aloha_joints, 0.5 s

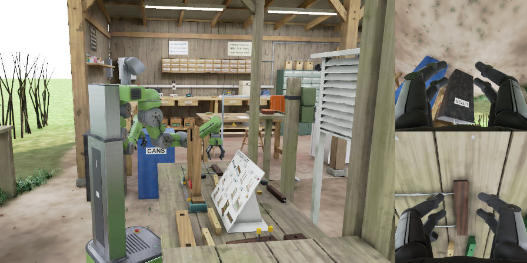R joints -4 28 43 41 121 146 155, 626 -156 785, 0 0 -100, 87 -49 0, 63, tips 18 -39 146, 18 40 146, -18 40 146, -18 -40 146. L joints 40 -20 53 97 111 146 74, 358 488 780, 12 33 -94, -99 6 -11, 52, tips 19 34 146, 18 -34 146, -18 -34 146, -18 34 146. Torso joints 539. Base. Camera -819 -1791 1364, 61 77 -18, 79 -62 1
[0.703, -0.350, 0.931, 1.692, 1.939, 2.545, 1.284, 0.42, 0.019, 0.034, 0.146, 0.018, -0.034, 0.146, -0.018, -0.034, 0.146, -0.018, 0.034, 0.146, -0.076, 0.486, 0.751, 0.719, 2.113, 2.553, 2.701, 0.50, 0.018, -0.039, 0.146, 0.018, 0.040, 0.146, -0.018, 0.040, 0.146, -0.018, -0.040, 0.146, 0.539, 0.000, 0.000, 0.000]

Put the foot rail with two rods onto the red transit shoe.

[0.703, -0.349, 0.930, 1.692, 1.939, 2.545, 1.285, 0.42, 0.019, 0.034, 0.146, 0.018, -0.035, 0.146, -0.018, -0.035, 0.146, -0.018, 0.034, 0.146, -0.072, 0.487, 0.612, 0.795, 2.218, 2.426, 2.797, 0.51, 0.018, -0.040, 0.146, 0.018, 0.040, 0.146, -0.018, 0.040, 0.146, -0.018, -0.040, 0.146, 0.539, 0.000, 0.000, 0.000]
